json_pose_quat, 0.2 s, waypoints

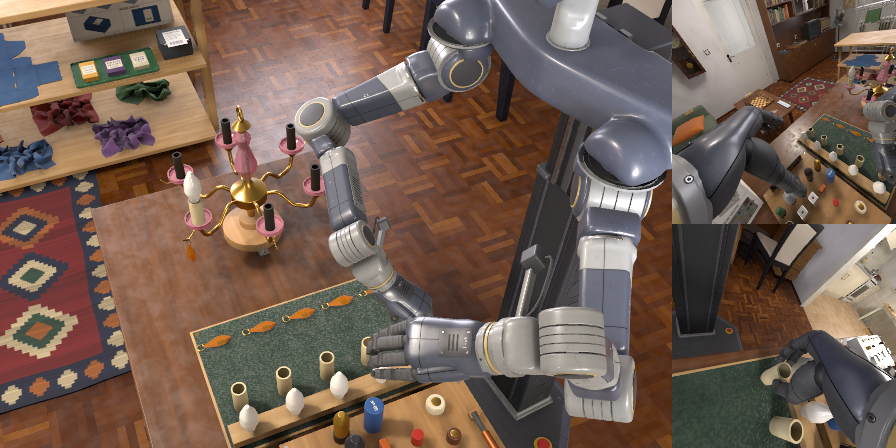R 320 54 73, 0 0 -100, -69 73 0, 21, tips 15 29 124, 24 65 125, 6 64 124, -10 42 57, -22 42 52. L 486 310 432, -7 -42 -91, -85 50 -16, 96, tips 15 12 123, 21 -106 124, 4 -106 125, -13 -107 122, -28 -104 102. Base. Camera 830 738 1217, -32 -62 -72, -89 45 0
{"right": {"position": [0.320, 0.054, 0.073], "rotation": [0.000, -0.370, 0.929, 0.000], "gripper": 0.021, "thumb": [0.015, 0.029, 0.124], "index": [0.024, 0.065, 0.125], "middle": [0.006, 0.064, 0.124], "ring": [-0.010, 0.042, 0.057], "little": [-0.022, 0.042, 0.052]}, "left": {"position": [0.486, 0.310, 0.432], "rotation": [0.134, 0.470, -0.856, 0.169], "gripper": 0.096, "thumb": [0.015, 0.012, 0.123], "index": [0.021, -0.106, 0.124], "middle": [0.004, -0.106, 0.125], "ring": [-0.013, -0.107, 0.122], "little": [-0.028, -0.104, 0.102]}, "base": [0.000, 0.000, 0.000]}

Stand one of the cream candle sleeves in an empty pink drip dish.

{"right": {"position": [0.320, 0.037, 0.104], "rotation": [0.000, -0.362, 0.932, 0.000], "gripper": 0.006, "thumb": [0.016, 0.040, 0.120], "index": [0.023, 0.059, 0.123], "middle": [0.006, 0.060, 0.122], "little": [-0.021, 0.042, 0.051]}, "left": {"position": [0.486, 0.311, 0.432]}}
